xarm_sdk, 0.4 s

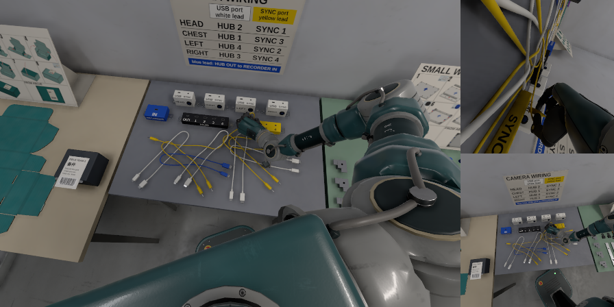R 538 -242 50, 85 -40 -36, 43 90 1, 0, tips 16 36 106, 19 57 109, 6 45 63, -10 43 56, -22 42 51. Base. Head -18 65. Camera 110 -23 741, 39 -13 -91, -31 -95 0
arm.set_servo_cartesian([538.2, -241.9, 49.8, 178.0, 69.1, 152.7])
arm.set_gripper_position(0)
arm.move_thumb(15.8, 35.7, 106.0)
arm.move_index(18.8, 56.6, 108.7)
arm.move_middle(6.5, 44.7, 63.5)
arm.move_ring(-10.1, 42.8, 56.1)
arm.move_little(-22.1, 42.0, 50.9)
base.move(0.0, 0.0, 0.0)
head.move(-18.1, 65.4)

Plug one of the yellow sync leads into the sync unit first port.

arm.set_servo_cartesian([537.8, -242.9, 58.2, 178.1, 67.5, 152.7])
arm.set_gripper_position(59)
arm.move_thumb(18.0, 31.7, 106.0)
arm.move_index(18.1, 63.4, 107.7)
arm.move_middle(6.5, 43.4, 73.2)
arm.move_ring(-10.1, 40.8, 62.7)
arm.move_little(-21.0, 39.5, 59.3)
